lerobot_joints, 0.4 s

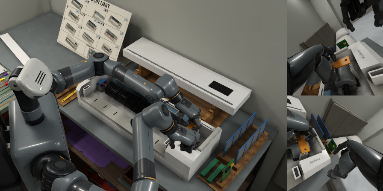R joints 70 71 -55 129 61 -100 98, 548 -173 209, 1 4 -100, 88 -48 0, 38, tips 16 9 123, 27 83 125, 6 44 74, -13 40 66. L joints 73 45 -63 98 69 -47 24, 642 -56 155, 10 -20 -97, -64 73 -22, 11, tips 17 -26 107, 26 -64 109, 6 -44 65, -13 -42 58. Torso joints 553. Base. Camera 173 -793 1165, 24 68 -69, 94 -33 0
{"right_j1.pos": 70.2, "right_j2.pos": 71.2, "right_j3.pos": -54.5, "right_j4.pos": 129.0, "right_j5.pos": 61.4, "right_j6.pos": -99.9, "right_j7.pos": 97.5, "right_grip.pos": 40, "right_thumb_x.pos": 16.3, "right_thumb_y.pos": 8.9, "right_thumb_z.pos": 123.4, "right_index_x.pos": 26.8, "right_index_y.pos": 82.9, "right_index_z.pos": 124.8, "right_middle_x.pos": 5.6, "right_middle_y.pos": 43.9, "right_middle_z.pos": 74.5, "right_ring_x.pos": -13.1, "right_ring_y.pos": 40.1, "right_ring_z.pos": 66.3, "left_j1.pos": 72.8, "left_j2.pos": 44.9, "left_j3.pos": -62.8, "left_j4.pos": 98.3, "left_j5.pos": 69.4, "left_j6.pos": -47.1, "left_j7.pos": 23.6, "left_grip.pos": 12, "left_thumb_x.pos": 17.2, "left_thumb_y.pos": -26.5, "left_thumb_z.pos": 107.4, "left_index_x.pos": 25.5, "left_index_y.pos": -64.3, "left_index_z.pos": 109.4, "left_middle_x.pos": 5.6, "left_middle_y.pos": -44.0, "left_middle_z.pos": 65.2, "left_ring_x.pos": -13.5, "left_ring_y.pos": -42.4, "left_ring_z.pos": 58.0, "t1.pos": 553.3, "forward.pos": 0.0, "left.pos": 0.0, "turn_left.pos": 0.0}

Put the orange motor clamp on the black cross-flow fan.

{"right_j1.pos": 70.2, "right_j2.pos": 71.2, "right_j3.pos": -54.5, "right_j4.pos": 129.1, "right_j5.pos": 61.4, "right_j6.pos": -99.9, "right_j7.pos": 97.5, "right_grip.pos": 40, "right_thumb_x.pos": 16.6, "right_thumb_y.pos": 8.1, "right_thumb_z.pos": 123.4, "right_index_x.pos": 26.9, "right_index_y.pos": 83.5, "right_index_z.pos": 124.7, "right_middle_x.pos": 5.6, "right_middle_y.pos": 43.8, "right_middle_z.pos": 73.7, "right_ring_x.pos": -13.3, "right_ring_y.pos": 40.5, "right_ring_z.pos": 66.1, "left_j1.pos": 72.6, "left_j2.pos": 44.3, "left_j3.pos": -63.4, "left_j4.pos": 98.1, "left_j5.pos": 68.3, "left_j6.pos": -47.4, "left_j7.pos": 24.5, "left_grip.pos": 0, "left_thumb_x.pos": 17.4, "left_thumb_y.pos": -27.5, "left_thumb_z.pos": 106.8, "left_index_x.pos": 24.5, "left_index_y.pos": -58.4, "left_index_z.pos": 106.4, "left_middle_x.pos": 5.6, "left_middle_y.pos": -44.0, "left_middle_z.pos": 65.1, "left_ring_x.pos": -13.4, "left_ring_y.pos": -42.5, "left_ring_z.pos": 58.0, "t1.pos": 553.3, "forward.pos": 0.0, "left.pos": 0.0, "turn_left.pos": 0.0}
